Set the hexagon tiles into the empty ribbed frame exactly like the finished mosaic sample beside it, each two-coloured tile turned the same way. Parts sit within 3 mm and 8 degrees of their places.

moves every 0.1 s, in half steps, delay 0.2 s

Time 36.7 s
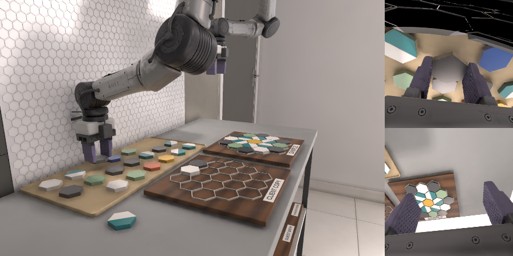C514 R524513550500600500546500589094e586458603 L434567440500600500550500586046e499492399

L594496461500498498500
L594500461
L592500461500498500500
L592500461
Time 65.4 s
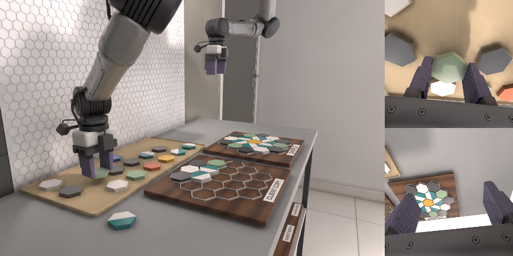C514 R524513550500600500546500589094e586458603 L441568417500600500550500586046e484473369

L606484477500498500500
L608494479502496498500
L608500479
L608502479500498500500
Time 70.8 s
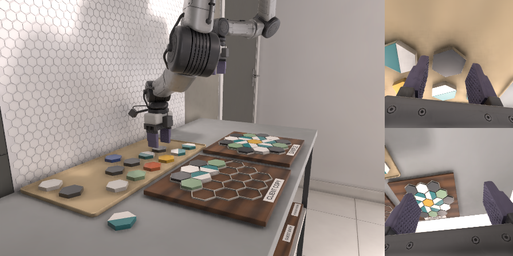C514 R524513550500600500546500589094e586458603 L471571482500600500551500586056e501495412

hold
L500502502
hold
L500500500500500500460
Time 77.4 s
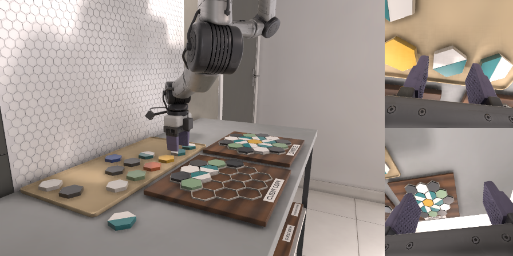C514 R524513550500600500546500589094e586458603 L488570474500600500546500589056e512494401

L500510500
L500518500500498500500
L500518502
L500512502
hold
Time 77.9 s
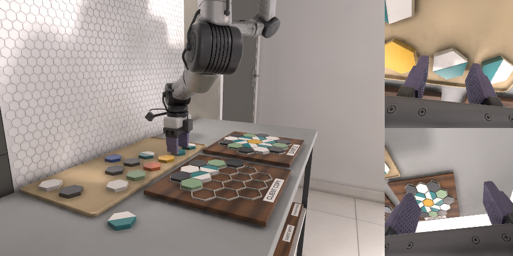C514 R524513550500600500546500589094e586458603 L488572473500600500546500589056e512494402

hold
hold
L500500498500500500460
L500500498500500500460
L500500500500500500460
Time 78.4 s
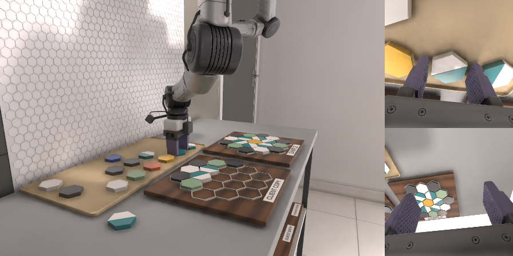C514 R524513550500600500546500589094e586458603 L488574474500600500545500589056e512494403

hold
hold
L500500500500500500460
L500500500500500500490
L500500500500500500490
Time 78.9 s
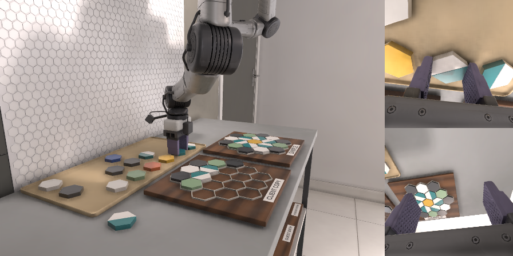C514 R524513550500600500546500589094e586458603 L488574474500600500545500589047e512494403

L500494498500500500490
L503480496
L510468487
L522464473
L539466453
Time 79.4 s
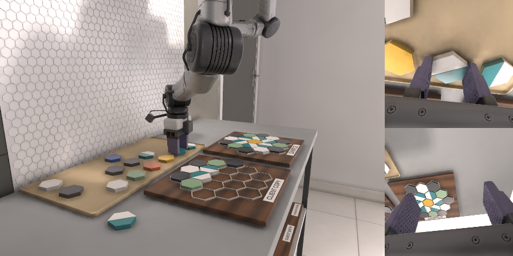C514 R524513550500600500546500589094e586458603 L488572473500600500545500589046e512494402

L552470433
L561478424
L564490420
L563498422
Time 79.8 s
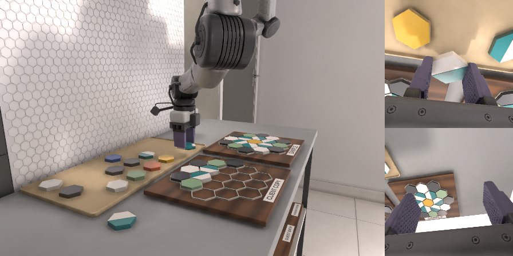C514 R524513550500600500546500589094e586458603 L495565465500600500545500589046e517490391

L563500422e526458431
L564500420
L562500420
L559504427
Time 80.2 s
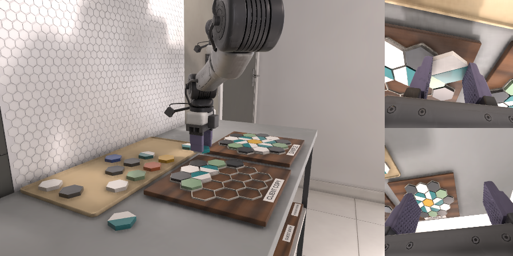C514 R524513550500600500546500589094e586458603 L508563448500600500545500589046e524482376

L551512437
L539516453
L527516467
L515510482
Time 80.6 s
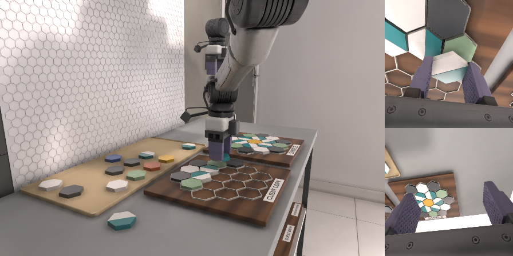C514 R524513550500600500546500589094e586458603 L521564433500600500545500589046e530473365

hold
hold
L500500500
hold
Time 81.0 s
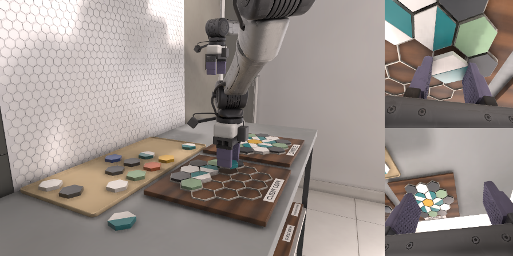C514 R524513550500600500546500589094e586458603 L524567428500600500545500589046e531471363

L500504500
L500514500
L500518502
L500514502
L500508500
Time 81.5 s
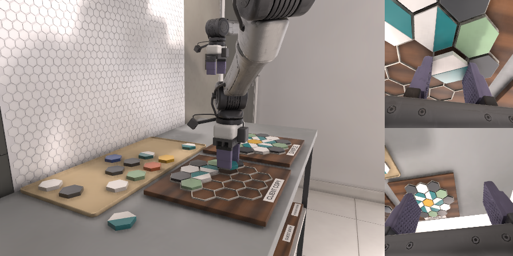C514 R524513550500600500546500589094e586458603 L524568428500600500545500589046e532472364

hold
L500502500500500498510
hold
hold
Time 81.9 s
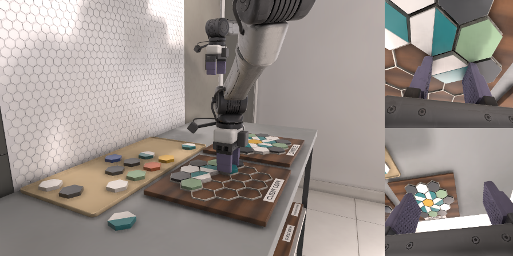C514 R524513550500600500546500589094e586458603 L524570428500600500545500589046e532473365

hold
hold
hold
L498492500
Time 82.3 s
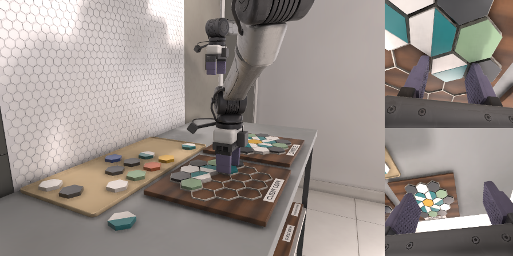C514 R524513550500600500546500589094e586458603 L524570428501600500545500589056e531473365

L496480501
L485474508
L467478522
L442488538500498500500
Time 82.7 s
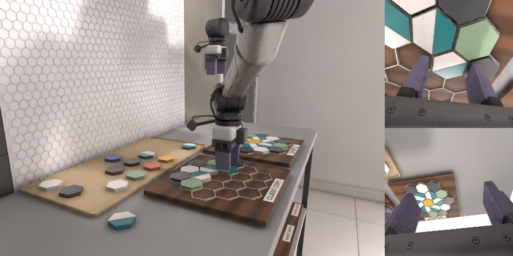C514 R524513550500600500546500589094e586458603 L524568428501600500546500589056e531472364

L422496554500496500500e459534533
L408500562500494500500e452542542
L404500563500494500500e451542548
L404502563500494500500e452540552
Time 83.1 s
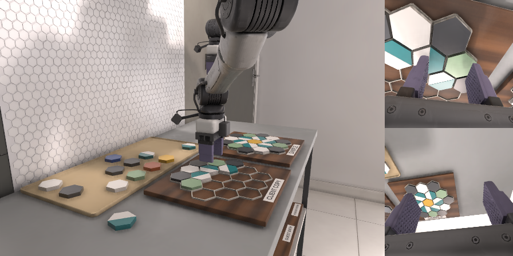C514 R524513550500600500546500589094e586458603 L511565437501600500544500590056e526476367

L406506564e451538558
L411514558500496500500e451534560
L424518550500496500500
L442518536500496502500
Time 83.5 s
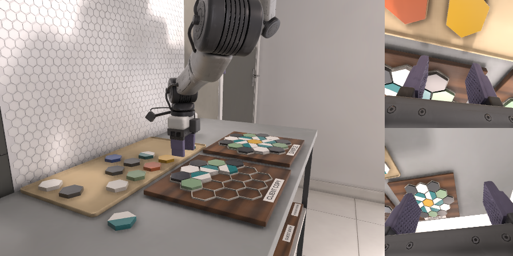C514 R524513550500600500546500589094e586458603 L491566450501600500541500591056e515485378

L462516525
L478510513500498500500
hold
L498500500
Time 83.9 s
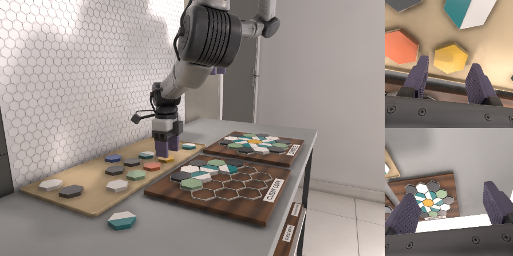C514 R524513550500600500546500589094e586458603 L480570457500600500539500592056e509489388

hold
hold
L500512500
L502520500
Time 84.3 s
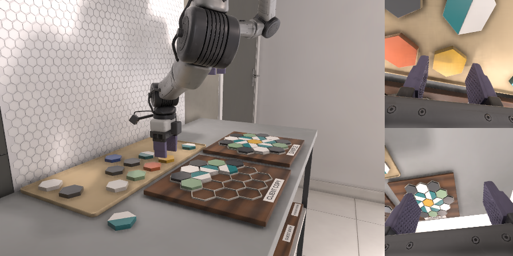C514 R524513550500600500546500589094e586458603 L479570457500600500538500592056e508490389

L502520500
L500512500
hold
hold
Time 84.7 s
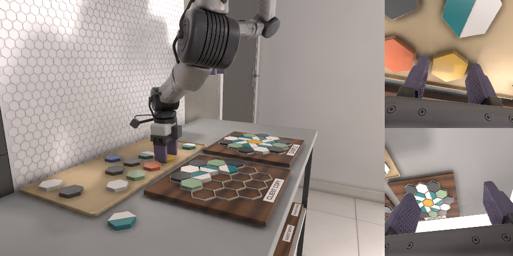C514 R524513550500600500546500589094e586458603 L480574457500600500538500592056e508490390

L500500502500502500460
L500500500500502500460
L500500500500500500460
L500500500500500500460
L500500500500500500490
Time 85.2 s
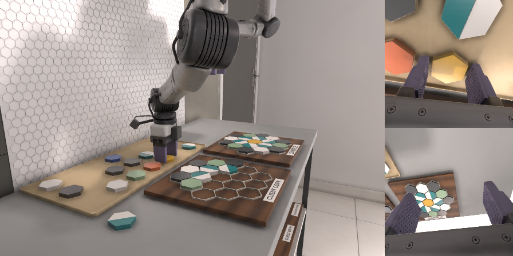C514 R524513550500600500546500589094e586458603 L479574457500600500539500592052e508490391

L500500500500500500490
L500498500500500500490
L502486498
L505474495
